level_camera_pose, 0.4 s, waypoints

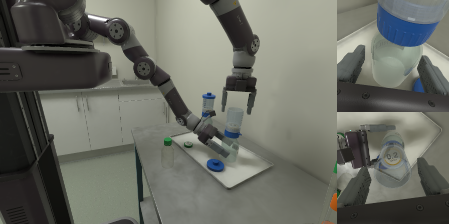R 260 181 564, 0 100 0, 95 0 -32, 80. L 253 351 568, 79 44 -43, -48 0 -88, 90. Base. Camera 406, 0 33 95, 100 -1 0
R565545391500600500595500468080 L563588392579544457452500412090 B500500500

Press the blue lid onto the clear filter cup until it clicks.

R561537388504600505594498465080 L548578401573558464457498410090
